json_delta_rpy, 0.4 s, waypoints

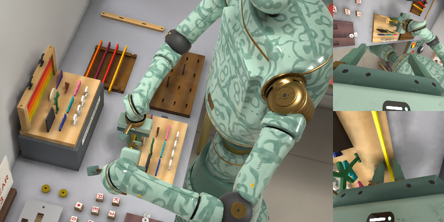R 378 -40 17, 0 1 -100, 91 -41 0, 22. L 438 226 304, -27 -58 -76, -33 -69 64, 110. Base. Camera 624 1014 1628, -19 -58 -80, -98 20 9

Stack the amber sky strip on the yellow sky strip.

{"right": {"position": {"x": -2.8, "y": -12.8, "z": 60.2}}, "base": {"forward": 0.0, "left": 0.1, "turn_left": 0.0}}
